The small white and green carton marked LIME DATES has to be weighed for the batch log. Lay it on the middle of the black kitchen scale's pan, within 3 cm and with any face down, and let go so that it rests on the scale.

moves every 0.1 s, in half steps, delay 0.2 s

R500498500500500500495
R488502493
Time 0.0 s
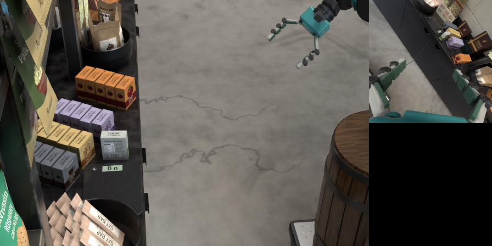C538 R574753657427560466437462568116

R467508484497502500490
R443514476496506499500
R423518468493510499490
R410522462491512498500
R402524459488514499494
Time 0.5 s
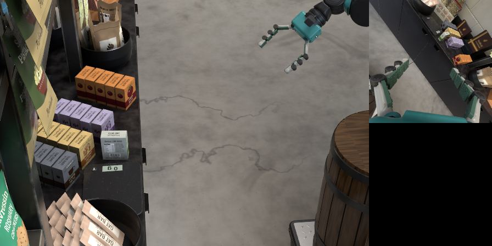C538 R563756653426559467440464571102

R400524459488514499500
R401524461487516500494
R402524459486518499500
R402526459484518498494
R401526461484518498500
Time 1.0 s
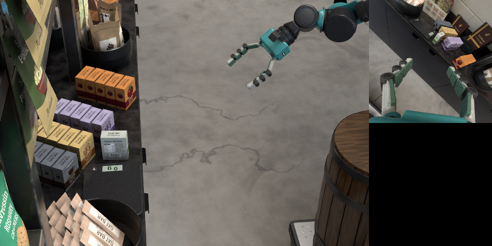C538 R536764642422556471451474583091

R401526461486518499494
R401528461486518499500
R403528462486518499494
R402528464486518499500
R402530464487516497494
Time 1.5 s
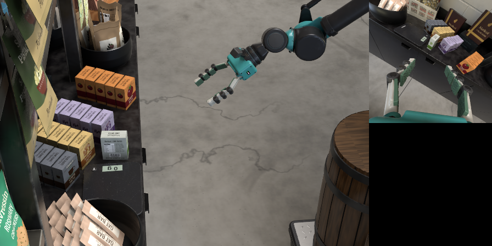C538 R509772631419554477465487593076

R403532465488514499500
R405532466490514500500
R409532467490512500500
R415530472493508499500
R429526477496506499500
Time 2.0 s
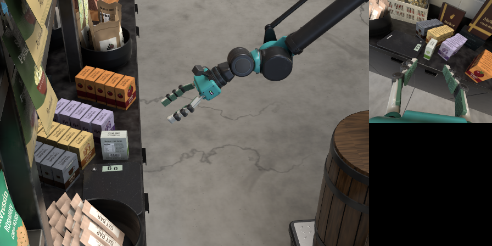C538 R482782621417553483478498598070

R445524482
R463518489
R477510494
R490504497
R497500498
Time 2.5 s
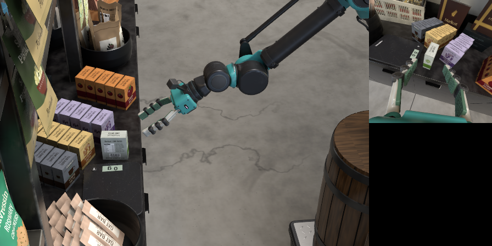C538 R468788617417553484481500598070

hold
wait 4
R504494501
hold
hold
hold
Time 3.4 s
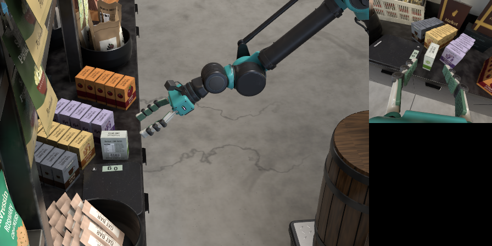C538 R468788617417553484481500598070

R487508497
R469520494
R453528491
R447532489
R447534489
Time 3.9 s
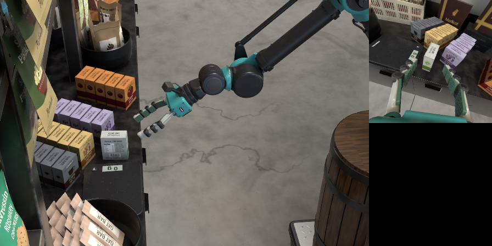C538 R463791616417553484481500598070

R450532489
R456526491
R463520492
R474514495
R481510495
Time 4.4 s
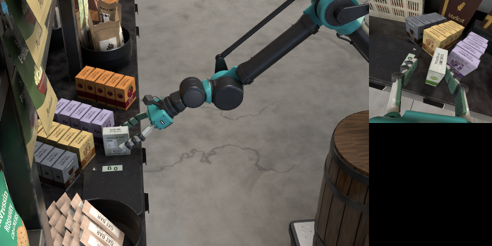C538 R449800614417553484481500598070

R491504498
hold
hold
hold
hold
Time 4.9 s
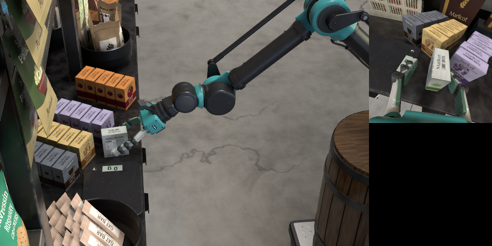C538 R445803613417553484481500598070

R501496498
R502496504502500497495
R505494514503500492500
R505494519502500491500
R506494518501502493500
R505494514501502496500
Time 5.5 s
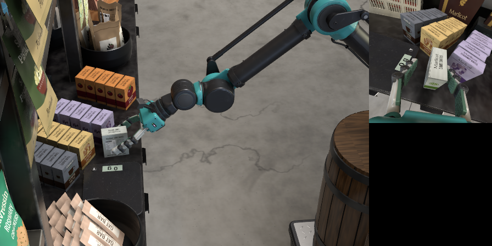C538 R446802616419557484481500598066

hold
R502496501
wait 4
R503496500500500500466
hold
hold
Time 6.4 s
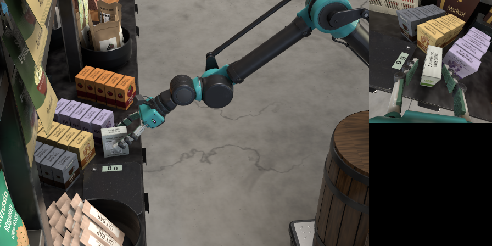C538 R446802618420559485482500598065

hold
hold
hold
hold
hold
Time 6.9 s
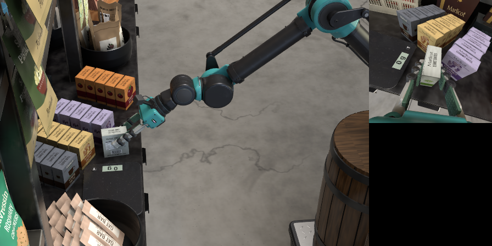C538 R446802618420559485482500598033

R501490498500500500497
R501476498
R503458500
R503440500
R503424500
R501414498
